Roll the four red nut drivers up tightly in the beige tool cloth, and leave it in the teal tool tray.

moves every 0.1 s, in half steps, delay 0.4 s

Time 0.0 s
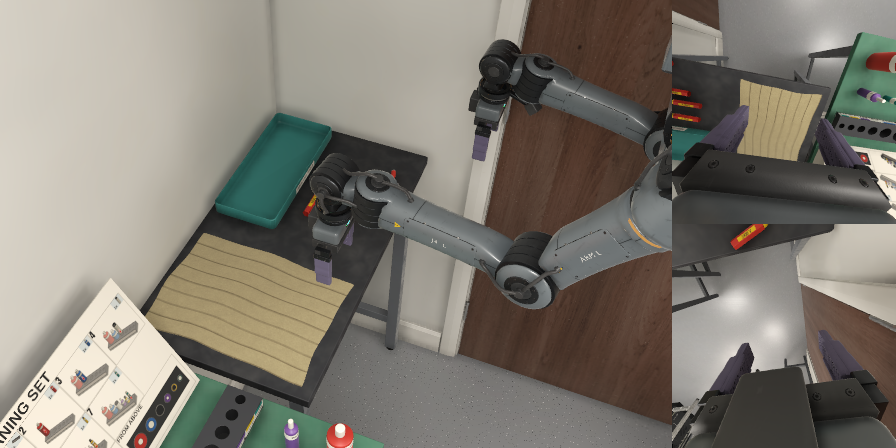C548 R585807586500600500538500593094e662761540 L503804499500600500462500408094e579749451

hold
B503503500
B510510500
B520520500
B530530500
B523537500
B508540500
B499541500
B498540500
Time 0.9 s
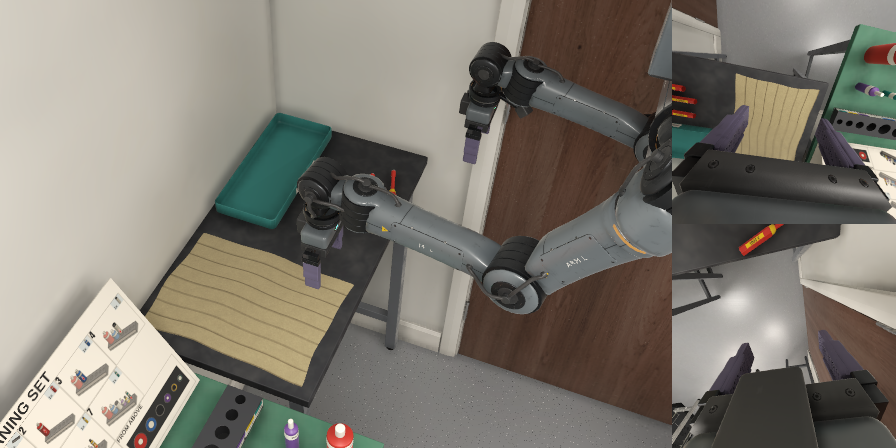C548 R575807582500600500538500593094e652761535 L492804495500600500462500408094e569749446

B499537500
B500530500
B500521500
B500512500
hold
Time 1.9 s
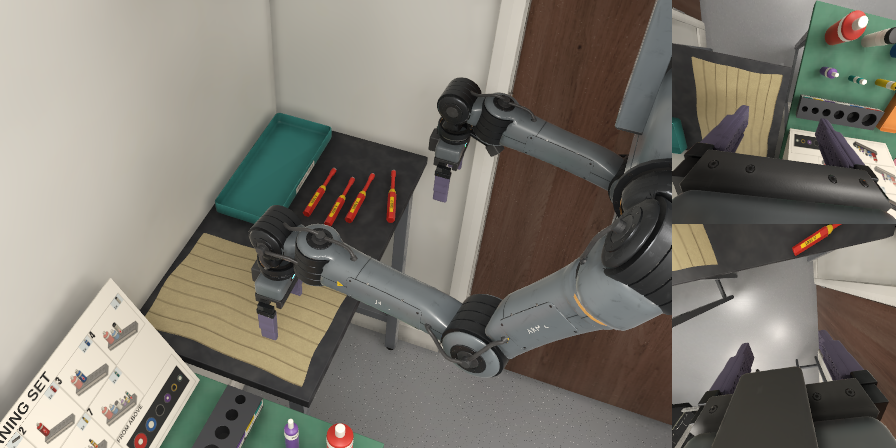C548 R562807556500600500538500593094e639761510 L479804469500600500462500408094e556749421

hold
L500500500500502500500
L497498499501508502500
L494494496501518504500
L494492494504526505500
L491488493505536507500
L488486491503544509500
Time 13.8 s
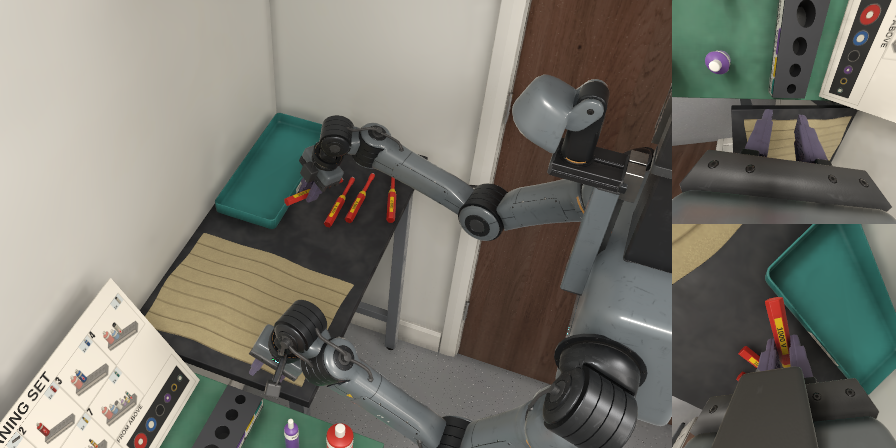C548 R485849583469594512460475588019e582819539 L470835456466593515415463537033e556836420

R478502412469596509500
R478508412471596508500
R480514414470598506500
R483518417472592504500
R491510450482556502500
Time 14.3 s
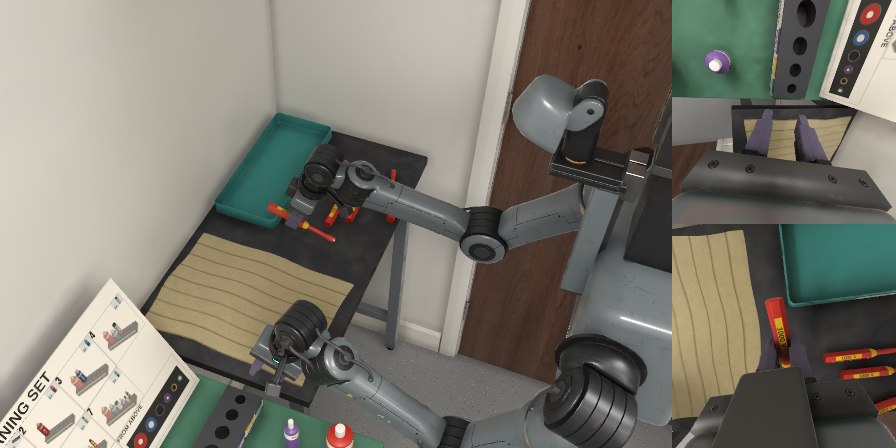C548 R478847559468594515550503587016e579820529 L470835456466593515415463537033e556836420

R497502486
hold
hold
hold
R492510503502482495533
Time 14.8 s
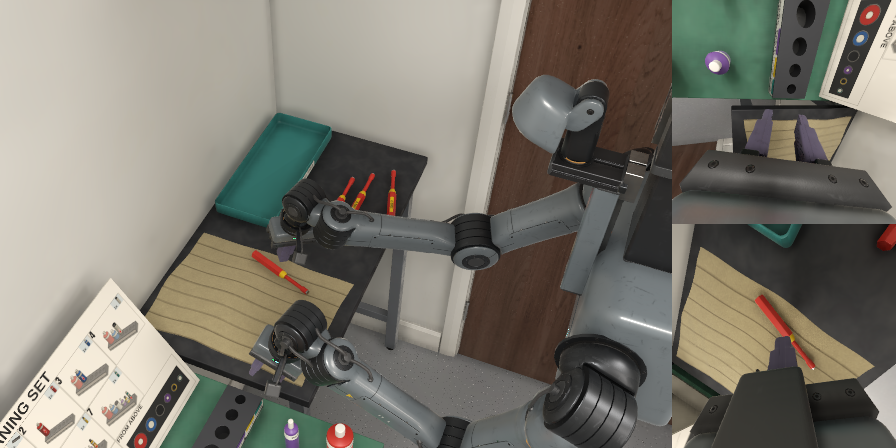C548 R474850540475596514593520530000e573815521 L470835456466593515415463537033e556836420

R486520507504462488500
R479526512505448483500
R475528513505440483500
R482524509504450488500
R489516504504468492500
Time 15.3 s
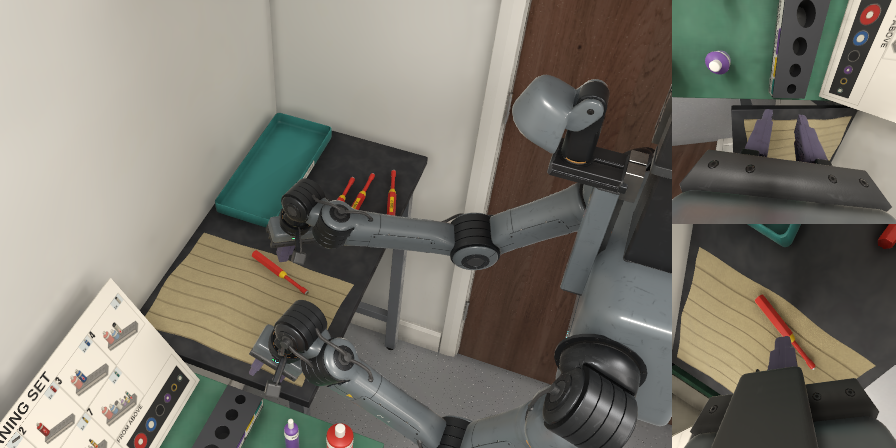C548 R473851541477596513591516539000e571813521 L470835456466593515415463537033e556836420

R496508501501484496500
hold
R499500503500500500500
hold
R500500500
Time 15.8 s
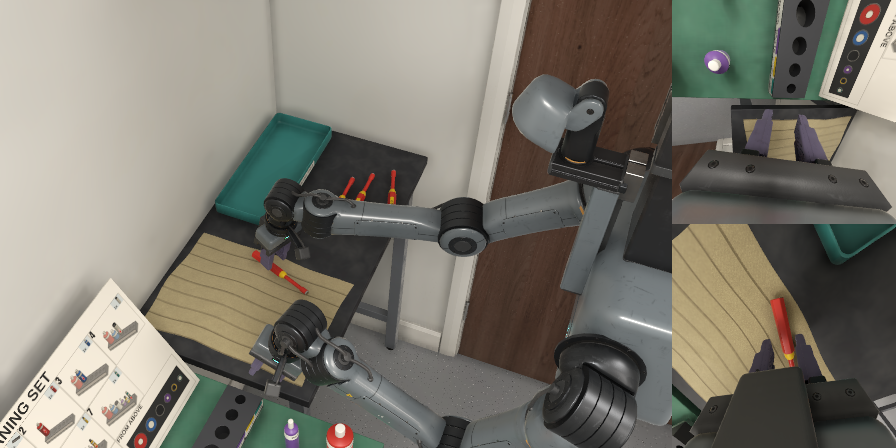C548 R468857543484598509568504574033e565803522 L470835456466593515415463537033e556836420

R500502500
R502518499502500499500
R502532499505500496500
R501536497
R499526498504502499500
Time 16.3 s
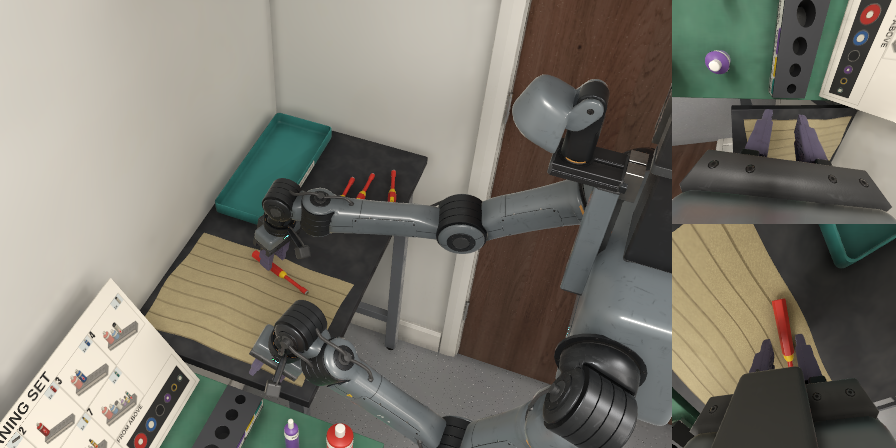C548 R468857543485598508567504574033e565803523 L470835456466593515415463537033e556836420

R501514502
R501504502
hold
hold
R500500500499500498490
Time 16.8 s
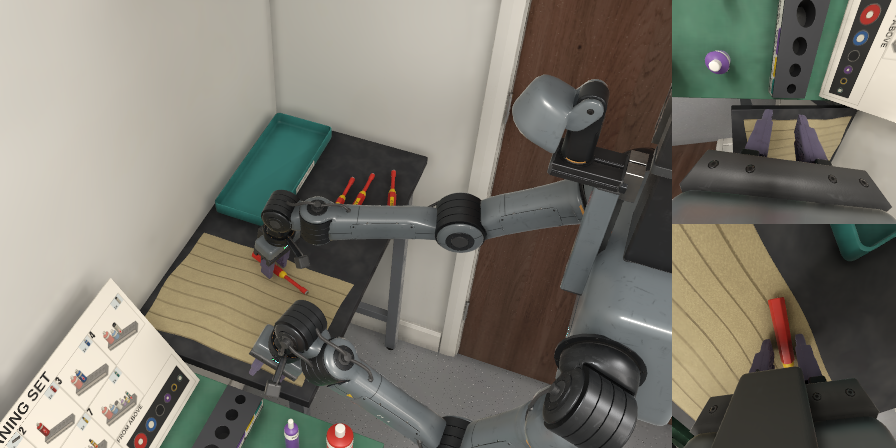C548 R468865543487598512568500574033e564801522 L470835456466593515415463537033e556836420

R500500500499500498490
R500500500500500500490
hold
hold
R500502500500500500475
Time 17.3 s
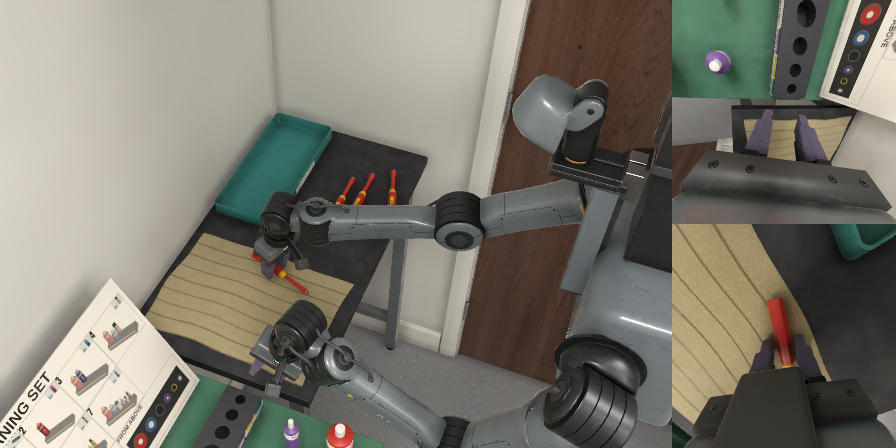C548 R468865543488599512568500574033e564800522 L470835456466593515415463537033e556836420

hold
hold
hold
hold
hold
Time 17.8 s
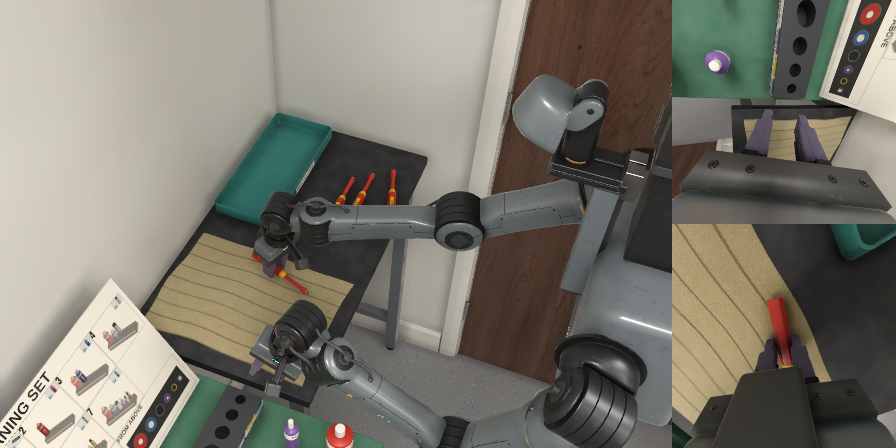C548 R468865543487599512568500574023e564800522 L470835456466593515415463537033e556836420

hold
R497478503506500511500
R496454501509502520500
R504444488509520525500
R512444473505540526500
R523466452497562520500
R535490437487580511500
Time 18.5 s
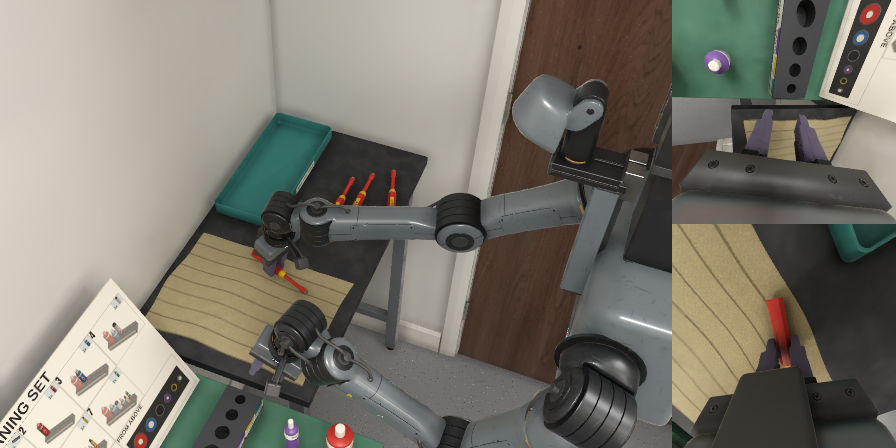C548 R468861544482597514568502573019e568808522 L470835456466593515415463537033e556836420

R539502431483586506500
R539504431483588506500
R538508434484586503500
R534514441483578500500
R518530462485554488500
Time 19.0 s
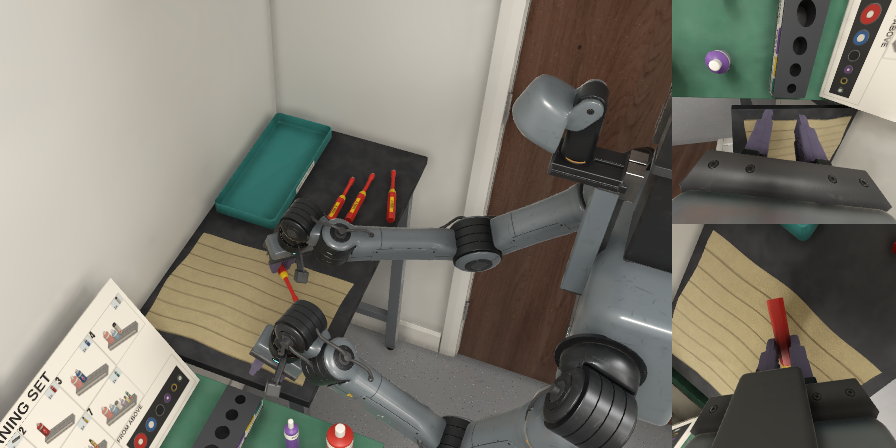C548 R474853532476594524594517528019e573815519 L470835456466593515415463537033e556836420

R505548485488526477500
R500546494489508476500
R499534498492502484500
R500518500495500491500
R500506500
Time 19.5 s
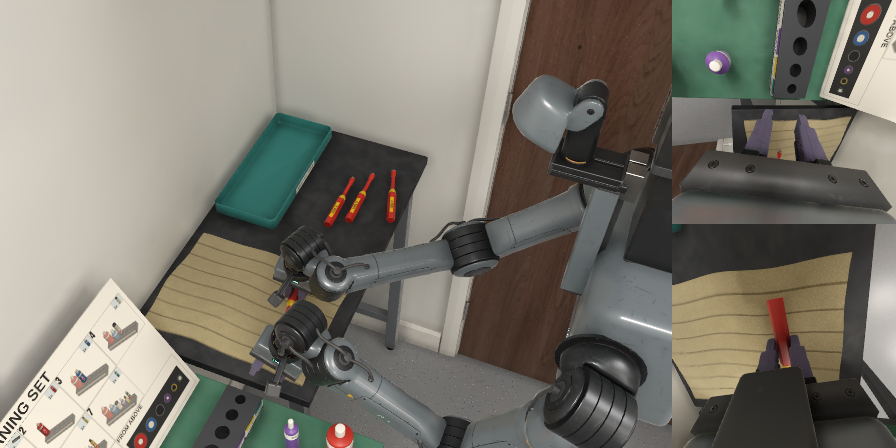C548 R482858518496598521592512462019e566807509 L470835456466593515415463537033e556836420

hold
hold
R500500500500500500510
R500500500500500500508
hold
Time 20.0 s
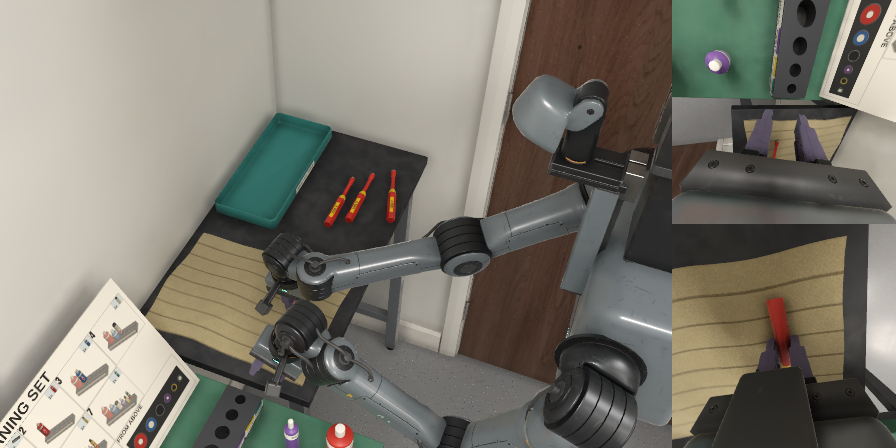C548 R482865517507599516592500460019e563801506 L470835456466593515415463537033e556836420

hold
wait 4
R499472504501500502506
R503444514502500506500
R509440539508500516500
R519448561511500526500
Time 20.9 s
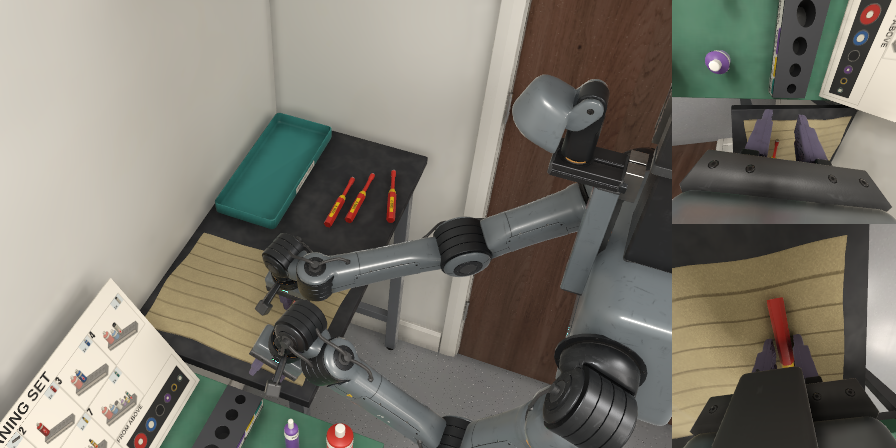C548 R482865517507599516592500460027e563801506 L470835456466593515415463537033e556836420

R537466574509496525500
R558488586500490513500e568562616
R570504596495486504500e579560604
R576512601493486498500e580552578
R573512599492486496500e576544558
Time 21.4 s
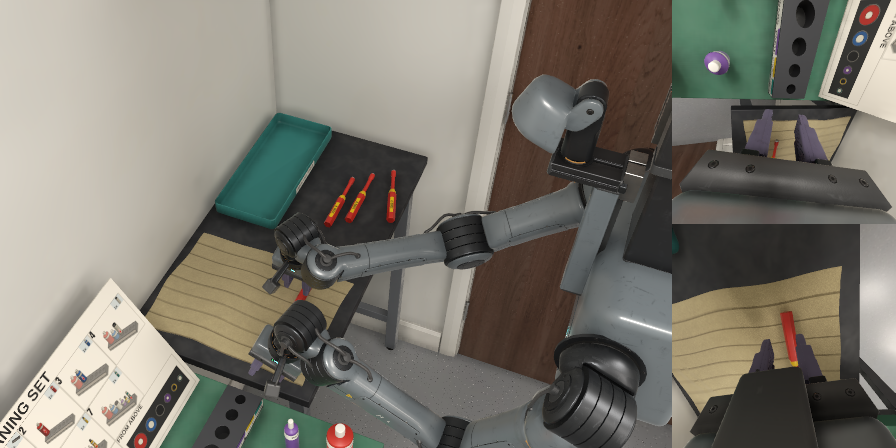C548 R485851527492597521591516461033e571811524 L470835456466593515415463537033e556836420

R572512598493486498500e574540542
R572512598493486498500e570536531
R573512599492486496500
R573512599492486496500
R572510598493486498500
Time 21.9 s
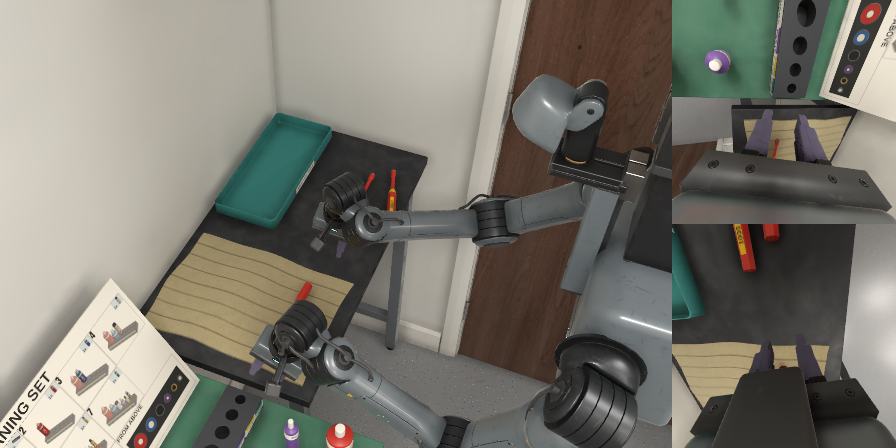C548 R504853553487598515595517472033e592825544 L470835456466593515415463537033e556836420

R571512594493488498500
R570512590495488498500
R559508577495488498500
R540506554497492497500
R521504531499496498500
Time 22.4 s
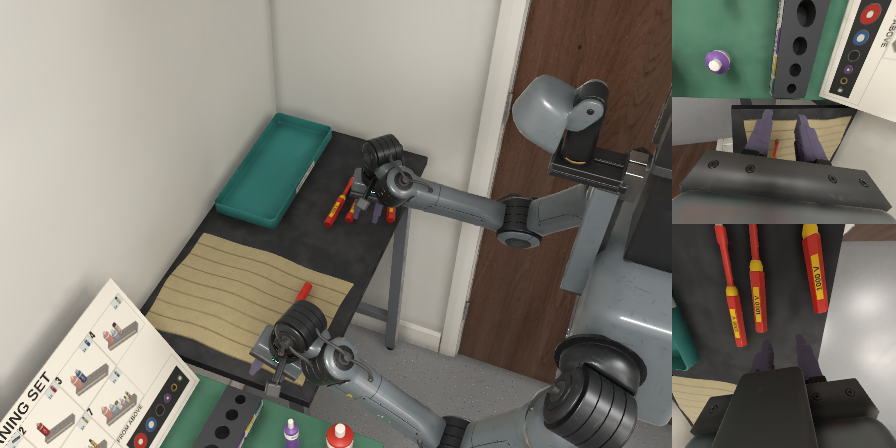C548 R525856580487599505598514484033e606831549 L470835456466593515415463537033e556836420

R508502512
R501500502500500500500
hold
hold
hold
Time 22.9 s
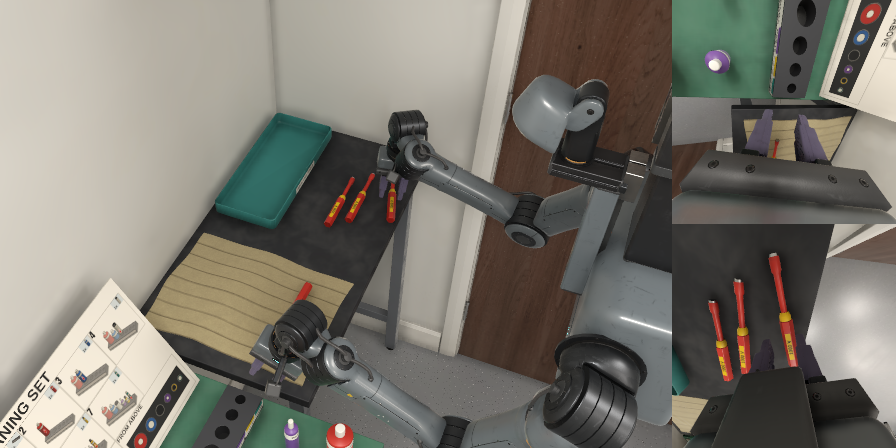C548 R537857596488599501599512492033e609832551 L470835456466593515415463537033e556836420

R503522501499500492500
R503542503499500485500
R503542503499500485500
R503532503498500488500
R503518503
R501508502501500497500
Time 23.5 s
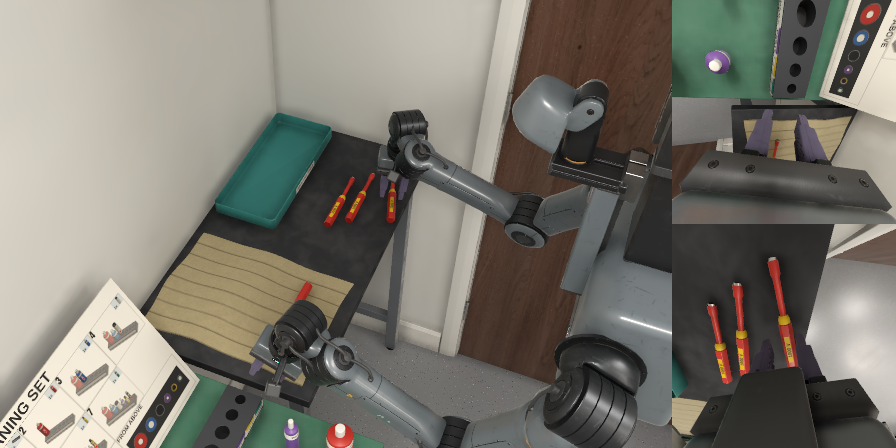C548 R537861596493600500599507492033e608831551 L470835456466593515415463537033e556836420

hold
hold
R503502501500500500467
R503500501
R503498501
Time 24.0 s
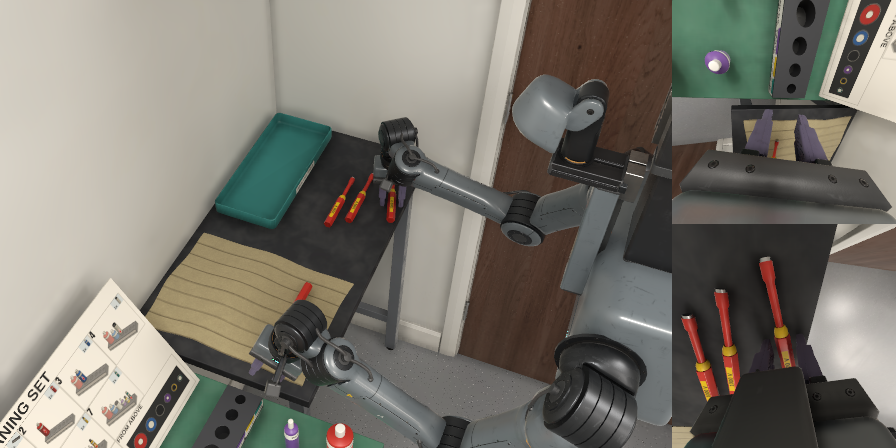C548 R537866597500600500600500492033e607831551 L470835456466593515415463537033e556836420

R500498500
hold
hold
hold
hold
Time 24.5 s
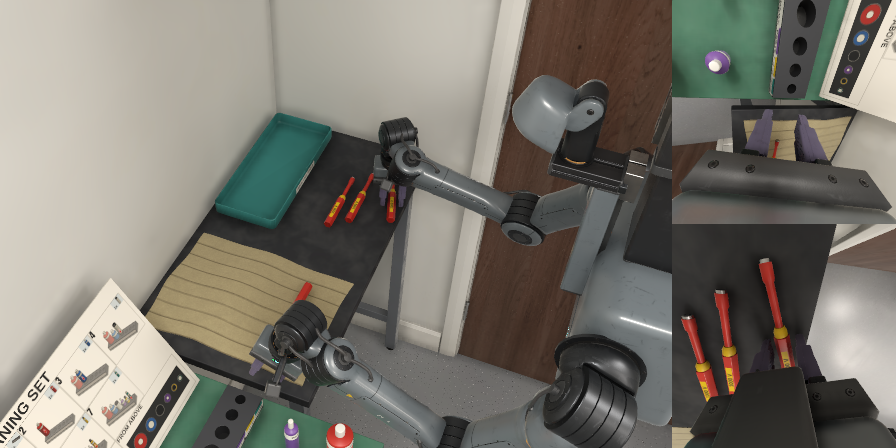C548 R537866597500600500600500492020e607831552 L470835456466593515415463537033e556836420

hold
Re501504491
Re500510483
Re502512480
Re500510481
Re500508481
R498490501501500504500e501510478
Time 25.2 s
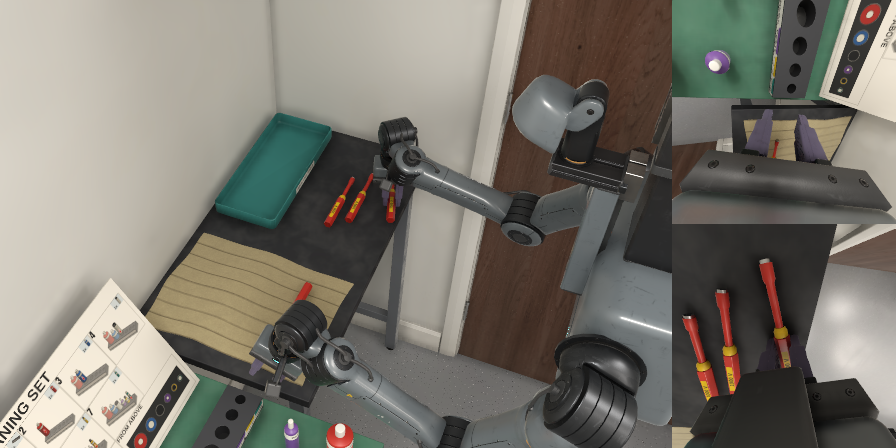C548 R537865597500600500600500492019e607831550 L470835456466593515415463537033e556836420

R496468501505500515500
R488448496512492523500
R471438478517472524500
R448442455522448520500
R429462432525428510500
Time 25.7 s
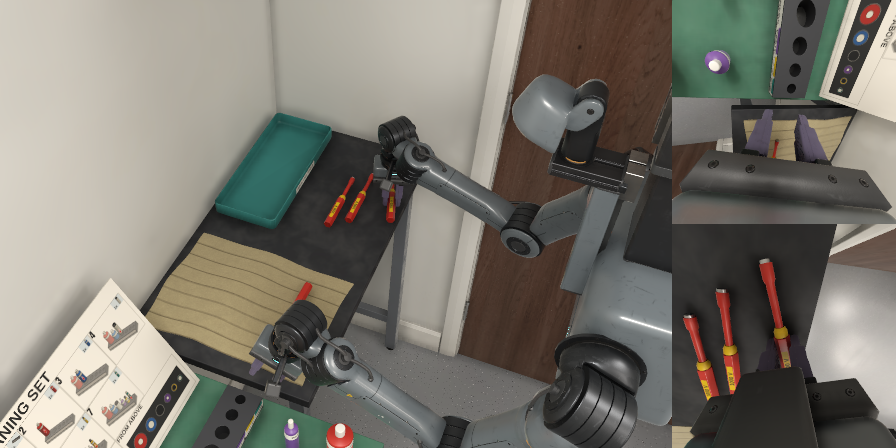C548 R537864597497600501600503492019e607834544 L470835456466593515415463537033e556836420

R418476418528414501500
R417480415529410498500
R418482417529410498500
R419486414527410497500
R420492411523408494500
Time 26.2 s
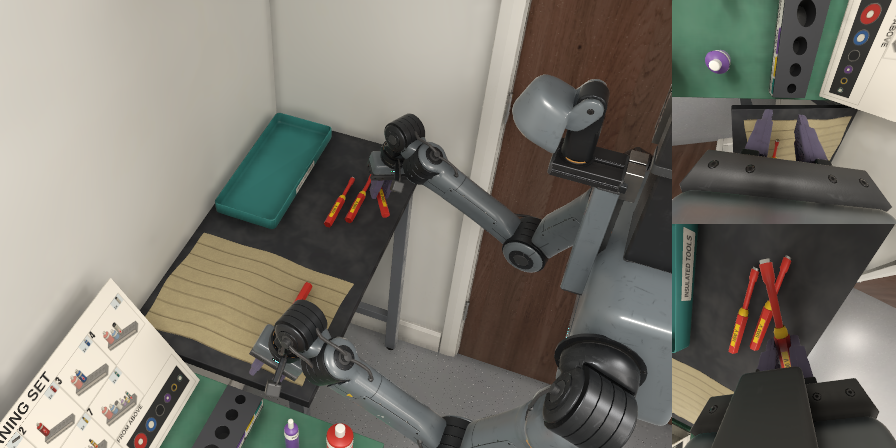C548 R524850585477597513591516539019e605837536 L470835456466593515415463537033e556836420

R422498411523408492500
R422504411524410489500
R426510409523410486500
R428514409521410482500
R430516408519410483500
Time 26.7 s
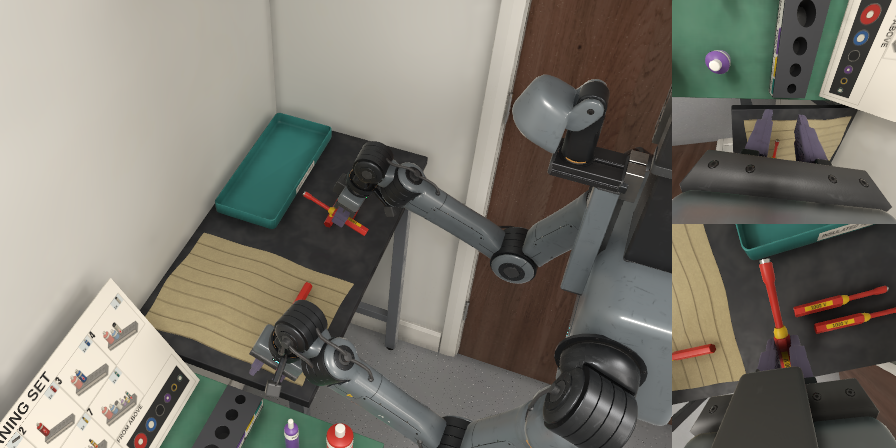C548 R501847561469594513526495596019e595834527 L470835456466593515415463537033e556836420

R431518412519410483500
R432522414519412481500
R439530428516426480500
R459544457507454483500
R478552486497480486500
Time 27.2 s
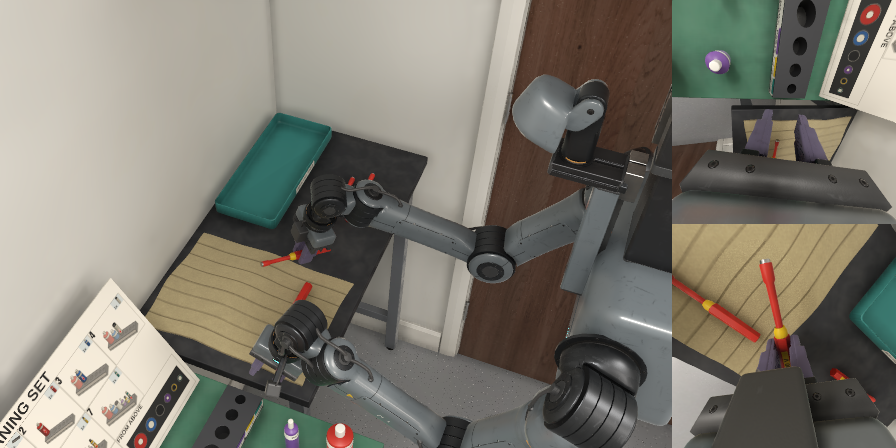C548 R481850535474596508441478578019e578821521 L470835456466593515415463537033e556836420

R492548501494494489500
R495534504497500492500
R499516503499502496500
hold
hold
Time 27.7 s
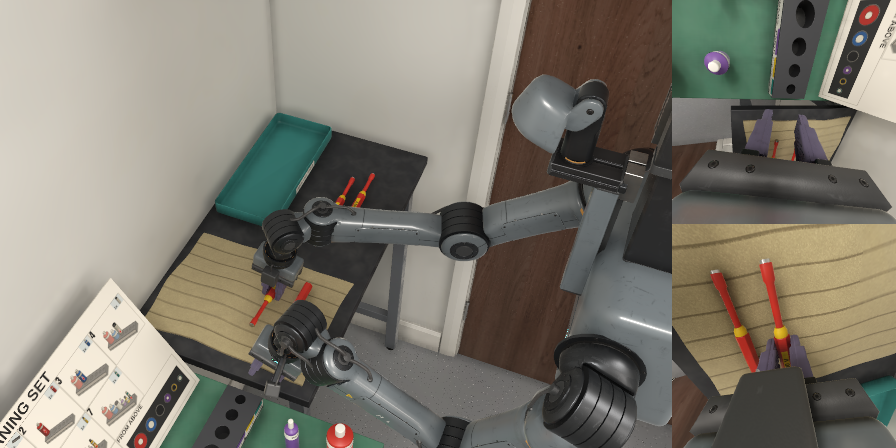C548 R469862522488599505409487539019e564801521 L470835456466593515415463537033e556836420

hold
R498500501
R498500501500500500510
R500500500500500500508
R500500500
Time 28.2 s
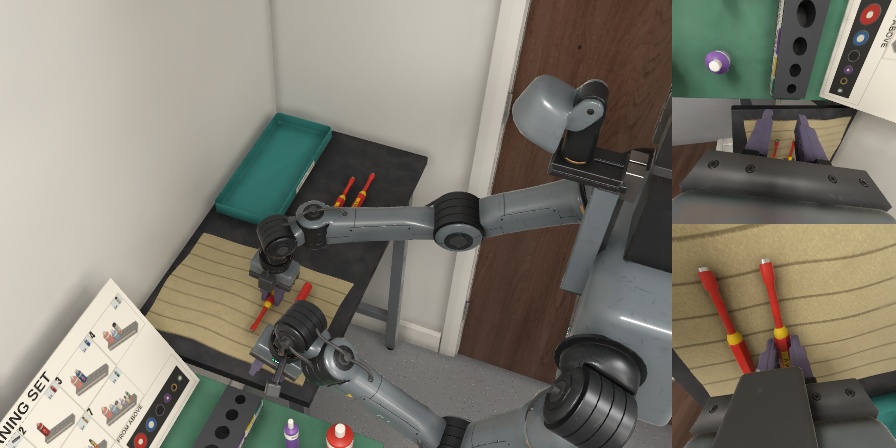C548 R469865523490599504409489540019e563799520 L470835456466593515415463537033e556836420

hold
hold
hold
hold
hold
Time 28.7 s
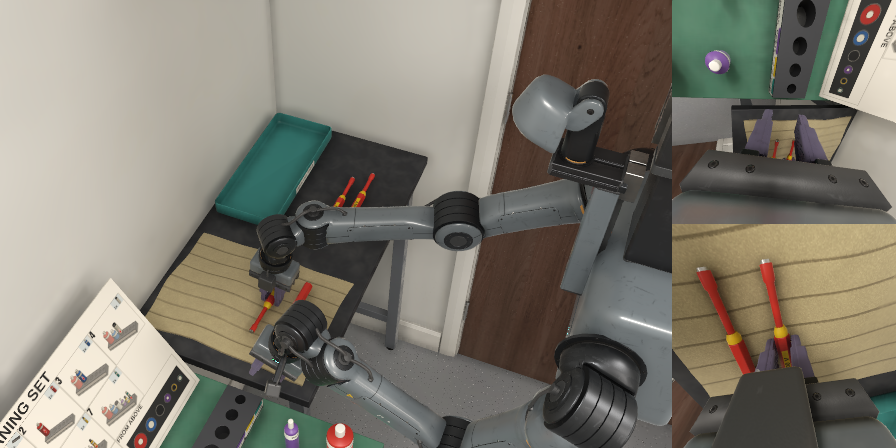C548 R469865523490599504409489540029e563798520 L470835456466593515415463537033e556836420

hold
R501474502500500500506
R503448508501500504500
R507442532507500514500e531552521
R517448555511500526500e546570535
R533462577510500522500
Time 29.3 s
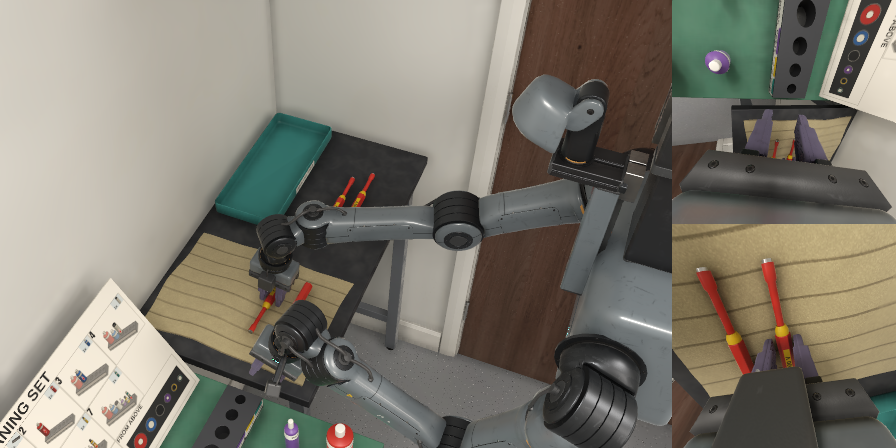C548 R469863523490599504409489540027e563799521 L470835456466593515415463537033e556836420

R546484594
R553504602500498500500
R555512603498498494500
R557514603497498491500
R557514601497498491500
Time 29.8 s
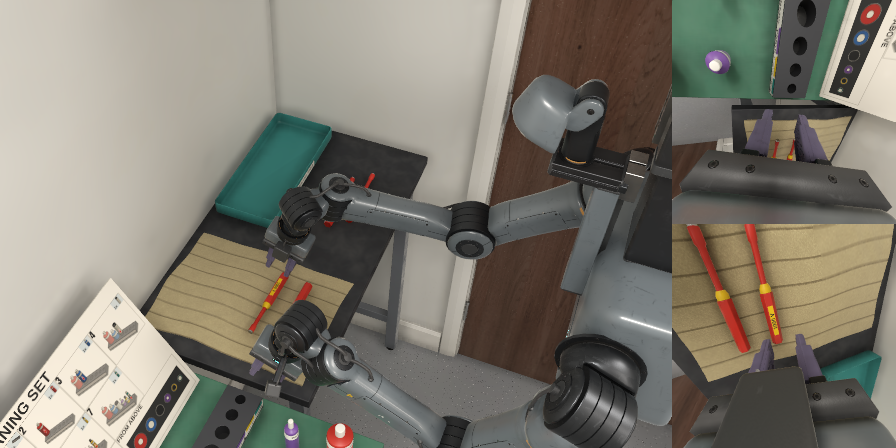C548 R475851539475596510412473538033e574814528 L470835456466593515415463537033e556836420

R557514601497500491500
R557514603497500491500
R556512599497498491500
R553512592497498492500
R541510575498500494500
